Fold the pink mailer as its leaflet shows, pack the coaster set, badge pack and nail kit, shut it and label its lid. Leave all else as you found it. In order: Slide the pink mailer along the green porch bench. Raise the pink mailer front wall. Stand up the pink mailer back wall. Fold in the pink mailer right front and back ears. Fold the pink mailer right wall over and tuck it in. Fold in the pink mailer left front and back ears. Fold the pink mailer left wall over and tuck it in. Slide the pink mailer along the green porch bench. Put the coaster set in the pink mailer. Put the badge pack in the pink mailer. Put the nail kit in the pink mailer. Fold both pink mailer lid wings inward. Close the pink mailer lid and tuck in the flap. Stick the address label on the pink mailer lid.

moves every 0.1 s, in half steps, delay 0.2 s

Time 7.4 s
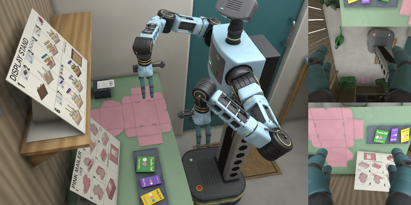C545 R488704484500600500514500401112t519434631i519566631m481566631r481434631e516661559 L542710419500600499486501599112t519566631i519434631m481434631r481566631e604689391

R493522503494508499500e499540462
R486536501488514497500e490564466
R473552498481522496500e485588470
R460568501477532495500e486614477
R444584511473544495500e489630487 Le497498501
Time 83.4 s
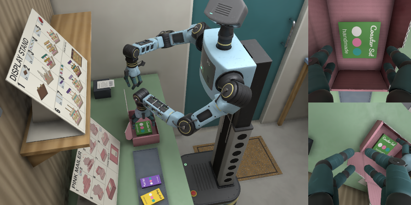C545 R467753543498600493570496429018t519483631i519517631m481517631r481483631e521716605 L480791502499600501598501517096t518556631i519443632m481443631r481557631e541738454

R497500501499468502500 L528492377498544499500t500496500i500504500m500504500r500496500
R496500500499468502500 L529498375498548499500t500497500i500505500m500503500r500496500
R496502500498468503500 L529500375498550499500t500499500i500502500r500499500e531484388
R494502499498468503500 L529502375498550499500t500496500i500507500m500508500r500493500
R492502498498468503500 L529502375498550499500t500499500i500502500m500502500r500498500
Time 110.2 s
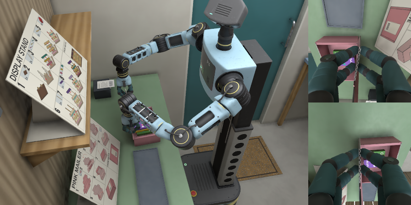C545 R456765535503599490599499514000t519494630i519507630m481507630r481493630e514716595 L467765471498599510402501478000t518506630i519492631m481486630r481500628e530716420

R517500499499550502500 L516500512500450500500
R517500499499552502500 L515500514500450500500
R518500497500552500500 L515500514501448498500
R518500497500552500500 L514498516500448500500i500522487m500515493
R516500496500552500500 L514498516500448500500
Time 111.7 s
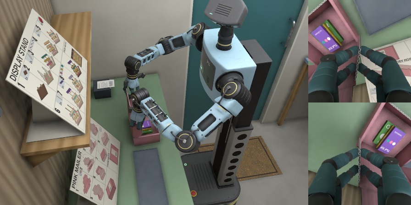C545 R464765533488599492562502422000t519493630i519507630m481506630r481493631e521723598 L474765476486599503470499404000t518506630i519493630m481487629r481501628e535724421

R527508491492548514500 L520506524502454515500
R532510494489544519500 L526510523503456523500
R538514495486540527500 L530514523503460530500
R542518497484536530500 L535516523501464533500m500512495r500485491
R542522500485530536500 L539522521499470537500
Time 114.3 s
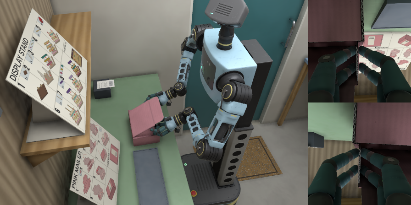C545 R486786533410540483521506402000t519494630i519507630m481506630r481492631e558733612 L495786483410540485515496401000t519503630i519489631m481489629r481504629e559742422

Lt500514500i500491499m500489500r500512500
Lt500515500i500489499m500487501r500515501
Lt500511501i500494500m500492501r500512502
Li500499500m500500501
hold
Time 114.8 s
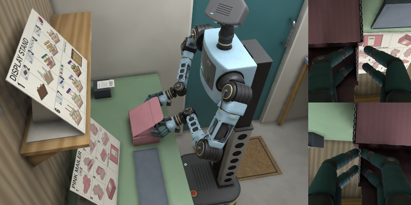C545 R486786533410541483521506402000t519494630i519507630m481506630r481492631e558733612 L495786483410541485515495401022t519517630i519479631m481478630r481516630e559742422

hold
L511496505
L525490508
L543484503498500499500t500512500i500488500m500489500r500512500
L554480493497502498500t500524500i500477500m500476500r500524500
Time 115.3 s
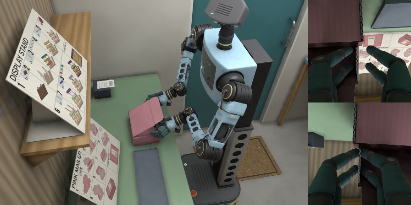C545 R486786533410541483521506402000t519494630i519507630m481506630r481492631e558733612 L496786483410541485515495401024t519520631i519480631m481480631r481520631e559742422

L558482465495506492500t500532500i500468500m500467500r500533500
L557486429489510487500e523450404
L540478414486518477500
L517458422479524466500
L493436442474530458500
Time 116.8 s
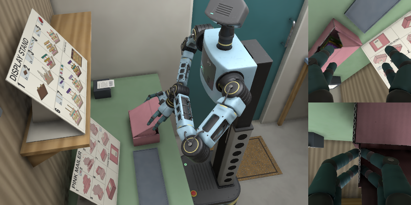C545 R486786533410541483521506402000t519494630i519507630m481506630r481492631e558733612 L500756477453588494447467422091t519553631i519446631m481446631r481554631e540716406

Rt500511495r500523486 L482514627487520476500e438476610
Rt500506498i500489495m500490495r500512494 L482522618488516481500e450472601
Rt500501500i500501500m500501500r500501500 L484528603490512485500
Rt500498500i500502500m500502500r500498500 L488526577495510490500
Rt500496500i500504500m500504500r500496500 L494520545497506493500
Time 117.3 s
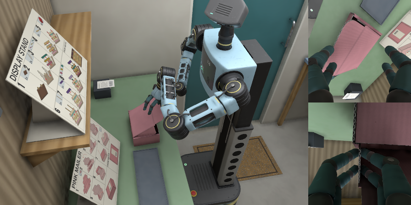C545 R486786533410541483521506402000t519493630i519507630m481506630r481492631e558733612 L497757501471595489430471435091t519553631i519446631m481446631r481554631e523713433

Rt500489500i500510500m500511500r500489500
Rt500489500i500512500m500513500r500489500 L500506507
Ri500509500m500510500r500492500
Rt500496500i500504500m500505500
Rt500498501
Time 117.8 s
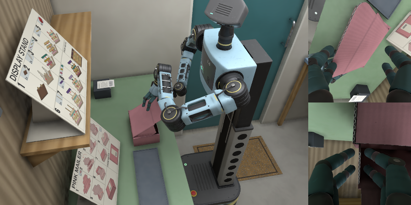C545 R486786533410541483522506403019t519483630i519518631m481517631r481482631e558734612 L496759508474596488426472439091t519553631i519446631m481446631r481554631e521712443

Lm500501500
L501504503
hold
L501504503
hold
hold
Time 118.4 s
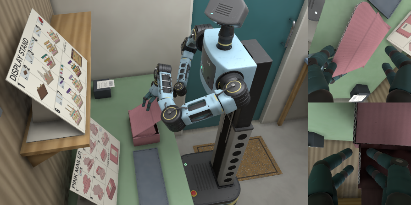C545 R486786533410540483522506403025t519480631i519520631m481520631r481480631e558734612 L496759509474596488426472439091t519553631i519446631m481445631r481554631e521712443

R517494506 L500514507
R532488512t500494500i500506500m500506500r500494500 L499522509m500502500
R543482526502494497500t500482500i500518500m500518500r500482500 L501522510
R542482542506486494500t500477500i500523500m500523500r500477500 L502514508
R520486571516470489500
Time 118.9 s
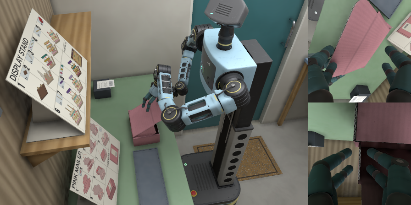C545 R489785534410541483522506403030t519477631i519523631m481523631r481477631e558733613 L495761509474596488426472438091t519553631i519446631m481447631r481554631e521713443

R495494593524456484500
R470502587530446478500 Lm500499500
R459508568531442476500 Lm500498500
R454510549532440475500
R452512536532440475500 Lm500497500
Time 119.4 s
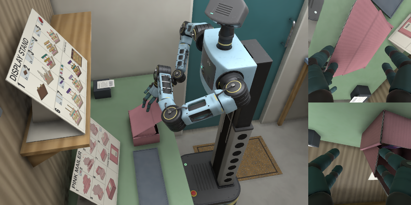C545 R490783547422553467547515413071t519456631i519543631m481543631r481457631e556714626 L495762510474596488426472438091t519553631i519446631m481448631r481554631e522713444

R451510527529442475500
R451506519525444478500
R455502508524444480500e423482477
R463502496527444479500e414488469 Lm500497500
R472502481530440478500e406494459
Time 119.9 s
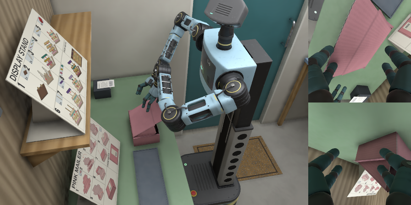C545 R480786553450574455580520443072t519456631i519544631m481544631r481456631e548701629 L495762510474596488426472438092t519553631i519446631m481447631r481554631e522713444

R478502470531436476500e401508447
R485502463530436474500
R487504459530436474500
R494508452529438475500 Lm500497499
R502516447528442477500
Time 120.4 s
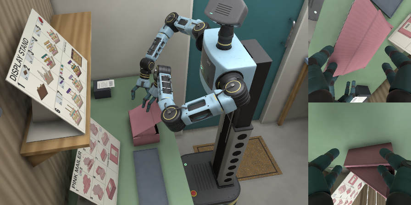C545 R475788548481588457598513484072t519456631i519544631m481544631r481456631e534699624 L495762509474596488426472438092t519553631i519446631m481446632r481554631e522713444

R507526453522458483500
R507532469513474489500
R507536485 Lm500497499
R505534496
R506528501
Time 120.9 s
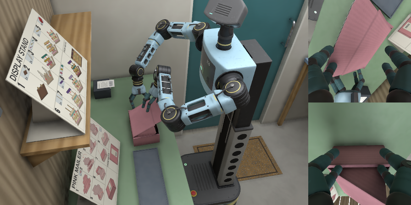C545 R475792539506595469599500517072t519456631i519544631m481544631r481456631e519703611 L495762509474596488426472438092t519553631i519446631m481446631r481554631e522713444

Rm500500501
Rr500500501
R503526502
Rm500501502
Rr500500502 Lm500498500
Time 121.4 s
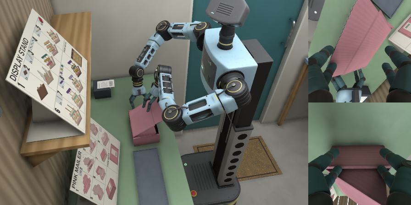C545 R475792539506595468598500518072t519456631i519544631m481544630r481456630e518704610 L496762510474596488426472438092t519553631i519446631m481445631r481554631e522713444

L501508503501500503500
Rr500499502 L512528503505500508500
L526552504508502514500m500499500
Rm500500502 L535576505511504521500
L539590505512506526500m500500501
Rr500498502 L536600506512508531500m500501501
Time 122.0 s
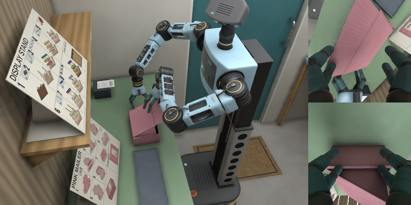C545 R475792539506594467598500518072t519456631i519544631m481544631r481457631e518704610 L497766510471595490427471438092t519553631i519446631m481444631r481554631e523715442

L529602506510510534500
L520592505508512537500m500501500
Rr500498501 L514578504506514541500
L503562502504516544500
L495550501503516546500
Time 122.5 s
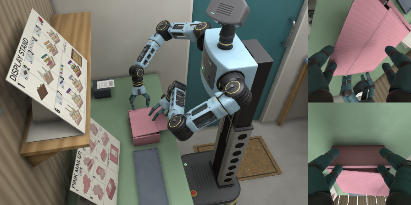C545 R475792539506594467598500518072t519456631i519544631m481544631r481457632e518704610 L503784510451587499432460439092t519553631i519445631m481445632r481554631e528724439

Rm500501501r500497500 L484536500503518542500
L475516499503518534500
L466490498501516522500
L460468497501514510500
L454450495502512501500i500505501m500501500
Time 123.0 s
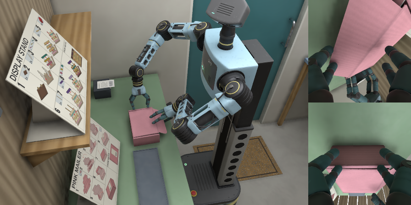C545 R475792539506594468598500518072t519456631i519544631m481543631r481456631e518704610 L502792511428569509439444444093t519553631i519445631m481446631r481554631e532728438

Rm500502501 L451442496503508495500i500509502m500503500
L447444496505506489500i500514503e475440452
L443452494503502483500i500517505m500504501
L446474493501492475500i500519505m500504501
Rm500503501 L451494492499484467500i500519504m500504501
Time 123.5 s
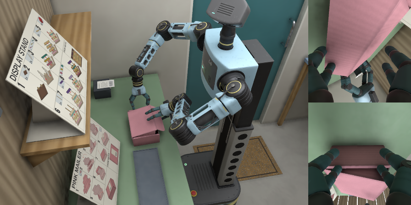C545 R475792539506594468598500518072t519456631i519544631m481543631r481456631e518704609 L496784510429569517434445449102t519553631i519436628m481443630r481554631e528721431

L459510494499480460500i500517503
L464518494497482454500i500515502
L470520496497484451500
Rr500497501 L478522498495486450500i500507500m500502501
L486524501492486451500i500503500
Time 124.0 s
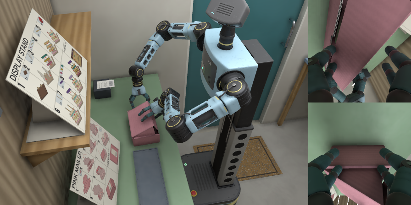C545 R475792539506594468598500518072t519456631i519544631m481544631r481456631e518704610 L488782508446583513427461444087t519553631i519451632m481446631r481554631e525715431

L492524502490486452500i500500499
L498522503490488454500i500497499
L500520504493492461500i500492499m500507501
Rm500503501 Li500491499
Rr500497501 L499510502502496485500m500510502
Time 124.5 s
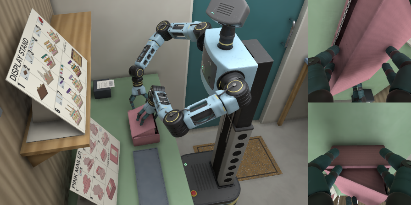C545 R475792539506594468598500518072t519456631i519544631m481544631r481456631e518704610 L486787508475597503423482439084t518555631i519455632m481442630r481554631e523713438

Lm500511502
Lm500512502
Rm500504501 Lt501496501m500513502
Li500499500m500514502
L504506500t501495501m500514502
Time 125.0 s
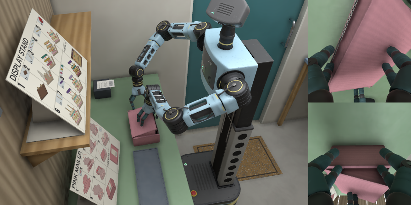C545 R475792539506594468598500518072t519456631i519544631m481544631r481456631e518704609 L487788508485599501422488439094t518556631i519447631m481441630r481554631e522714440

L515506502502496497500m500515502
L527506505t502494501m500515502
Rr500496501 L540506508501496498500m500515502
L548508510500496500500t502493501
Rm500503500 L551510512498496503500t501493502
Rr500495501 L544514513t501493502m500496500
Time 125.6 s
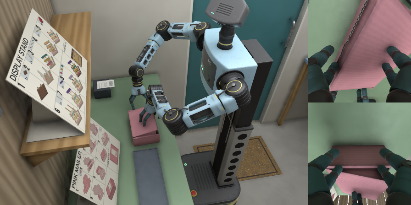C545 R475792539506594468598500518072t519456631i519544631m481544631r481457631e518704610 L491788508484599500422488438094t519556630i519446631m481452632r481554631e523714440

L536518510499498502500t500494501m500491499
L527522509m500490499
Rm500503501r500494501 L519524507m500493499
L513524506t500497501m500496499
L509522505t500498501
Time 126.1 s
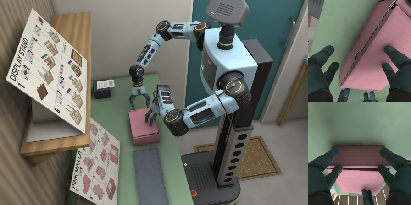C545 R475792539505594467598501518072t519456631i519544631m481544631r481457631e518704610 L499791509482598499424485437090t519552631i519446631m481449632r481554631e524716440

L504516505
Lt499499500
hold
Rr500494500
hold
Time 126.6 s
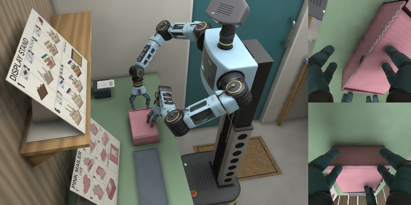C545 R475792539505594468598500518072t519456631i519544631m481544631r481456631e518704610 L500793510481598498424484437092t519554631i519446631m481446631r481554631e524718441

hold
R502514504 L499496502
R499500509506500501500t500505499i500493500m500495501r500503500 L500484500501502498500t500492500i500506500m500506500r500494500
R492484516506504509500t500511499i500487500m500488500r500511500 L495470492500508500500t500488500i500512500m500512500r500488500e492476471
R484470526509510520500t500512500m500488500r500512500 L487458483496518502500t500489500m500512500r500488500
R478458533509516531500t500512500i500488500m500489500r500512500 L478452470493530508500t500488500i500512500m500512500r500488500
R475458541511518539500t500512500i500488500m500488500r500512500 L470450461490538508500t500488500i500512500m500512500r500488500
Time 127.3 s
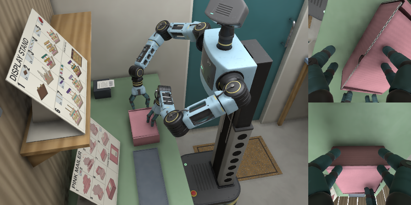C545 R474792540505595469598500518063t519460631i519539631m481541631r481458631e519704610 L500792509482598499423485438080t518547631i519450631m481450631r481550631e524717440

R470460542512520542500t500512500i500488500m500488500r500512500 L461452456489542510500t500488500i500512500m500512500r500488500
R466462540512522545500t500501500i500499500m500498500r500502500 L454456453487542511500t500488500i500512500m500512500r500488500
R463462541512522545500t500505499i500492498m500492498r500509498e505488508 L439460454487544511500t500495500i500512500m500512500r500488500
R463464541512522545500t500503500i500497500m500496500r500505500 L426466455487544511500t500495500i500505500m500505500r500495500
R465464542511522547500t500506499i500492498m500491498r500509498 L414468457488544512500t500496500i500506500m500505500r500495500
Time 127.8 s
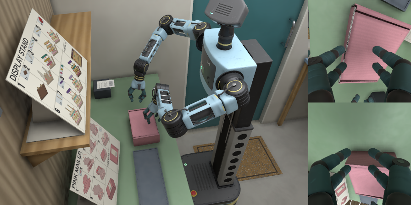C545 R468783547478595478597524506030t519477631i519523631m481524631r481475631e524698617 L493781501476597498411477460046t518529631i519468631m481468631r481532631e521708432

R468468546511522547500t500510497i500486495m500484495r500515495 L411472458488542512500t500496499i500504499m500504499r500496499
R473476556513524548500t500501500i500497500m500497499r500503499 L418474462491538511500t500492498i500512497m500512497r500488497
R480488567513524548500t500498502i500504502m500504502r500497502 L430478469492532509500t500497499i500504499m500504499r500496499
R485496575513524548500t500495502m500508503r500493503 L456486480494522506500t500501501i500499501m500500501r500500501
R486502581511522547500m500505502 Li500496501r500504501
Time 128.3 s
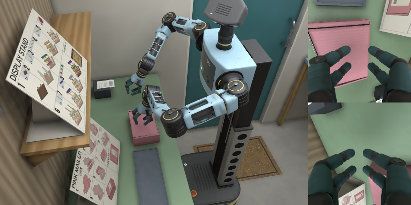C545 R460776556447584492585553495012t519485629i519512628m481512628r481487628e529697621 L476775492468595499406468490028t518522630i519477631m481477631r481523631e521700427

R488504582511522547500 Lt500503501m500497501r500503501
R490504583514522546500
R490506583514522546500
R489506580514522546500
R490504574512520542500
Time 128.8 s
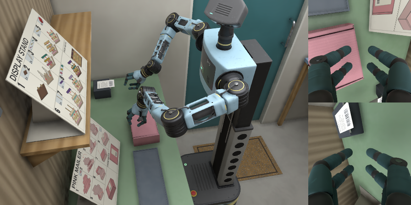C545 R456775572423563510562577489024t519480631i519520631m481520631r481480631e535699624 L470773490466594500406466500030t518523631i519477631m481477631r481523631e521698425

R493504561509516536500
R496502542506510525500 L502502504
R500502523
hold
hold
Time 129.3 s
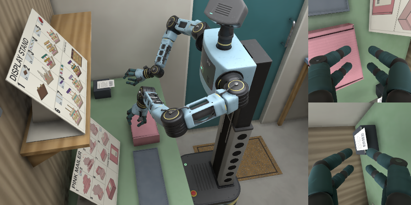C545 R454775586411540524538592489024t519480631i519520631m481520631r481480631e536704624 L470773490466594500406466500030t518523631i519477631m481477631r481523631e521698425

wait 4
L505500503
hold
hold
hold
R487520511500496507500
R471538520502490515500
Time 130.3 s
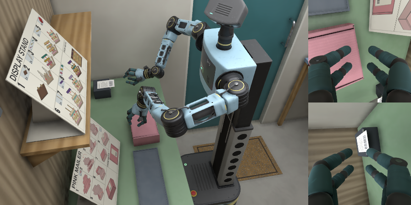C545 R454775586411537525536593490024t519480631i519520631m481520631r481480631e536704623 L470773490466594500406466500030t518523631i519477631m481477631r481523631e521698425

R454560530504482524500e460546457
R440574536506478529500
R433574537506474532500
R434570532505474531500
R440556526503476525500 L503502502
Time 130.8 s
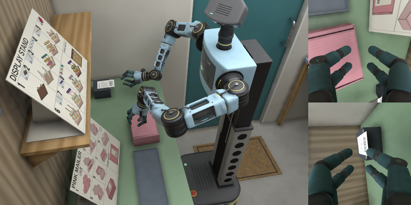C545 R447782590406527519526596494024t519480631i519520631m481520631r481480631e533709619 L470773490466594500406466500030t518523631i519477631m481477631r481523631e521698425

R444542520502478520500
R450524514
R455514508501490505500t500504500i500495500m500495500r500505500
R464506506
R472502504t500504500i500495500m500495500r500505500
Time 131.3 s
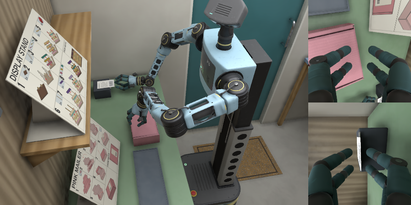C545 R434793594401509504509600499024t519480631i519520631m481520631r481480631e527721607 L470773490466594500406466500030t518523631i519477631m481477631r481523631e521698425

R482500503t500504500i500495500m500495500r500505500
Rt500504500i500495500m500495500r500505500
Rt500504500i500495500m500495500r500505500
Rt500505500i500495500m500495500r500505500
Rt500504500i500495500m500495500r500505500
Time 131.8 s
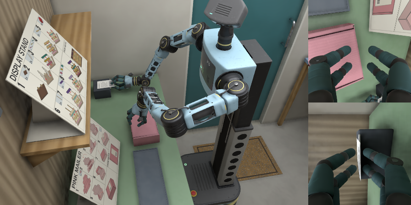C545 R428793595400508502508600500011t519486631i519513631m481513631r481487631e525724603 L470773490466594500406466500030t518523631i519477631m481477631r481523631e521698425

R503502502t500505500i500495500m500495500r500505500
Rt500505500i500495500m500495500r500505500
Rt500505500r500501500
R510500503t500502499i500495498m500495498r500505498
R516500505t500505497i500489494m500489494r500511494
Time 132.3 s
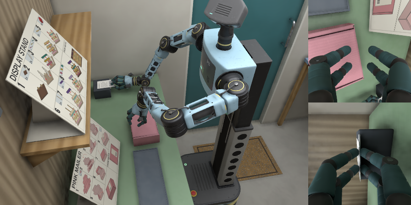C545 R427793595400508502508600500000t519492631i519507631m481507632r481493632e525724603 L470773490466594500406466500030t518523631i519477631m481477631r481523631e521698425

R525500506t500508495i500483491m500484491r500517491
R536500506t500509495i500484491m500484491
R552496506
R558492505i500486492
R560488501
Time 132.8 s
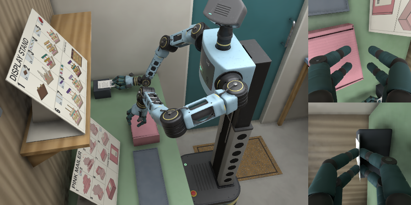C545 R430793595400509502509600500000t519493630i519505631m481505631r481494631e526723605 L470773490466594500406466500030t518523631i519477631m481477631r481523631e521698425

R561486495500504500500
R562476479500514500500e509484520
R561466465500522500500e502484513
R555462459500526500500
R547468461500524500500
